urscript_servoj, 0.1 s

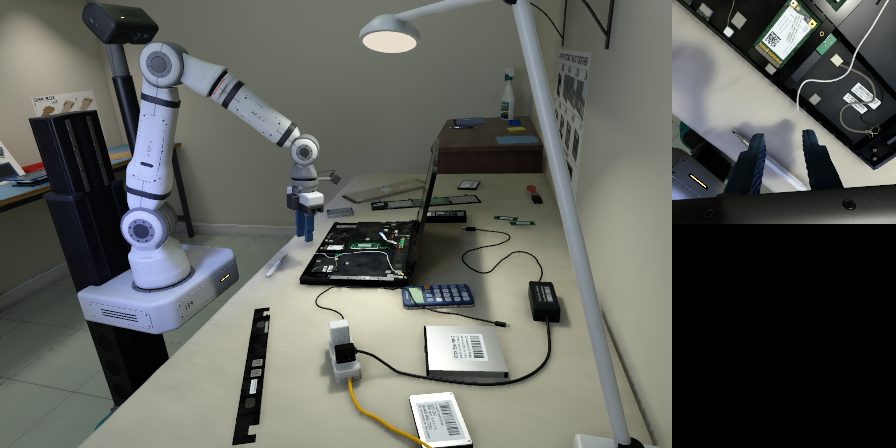R joints -23 13 120 -2 53 -33, 427 154 77, -10 -7 -99, 84 -54 -5, 32. Torso joints 325. Base. Camera 962 -798 505, -39 85 -35, 92 39 -9
servoj([-0.4093, 0.2333, 2.0935, -0.0263, 0.9327, -0.5706])
rq_move(181)
set_torso([0.325])
set_base([0.000, 0.000, 0.0000])

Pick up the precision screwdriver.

servoj([-0.3788, 0.1374, 2.2191, -0.0320, 0.8499, -0.8935])
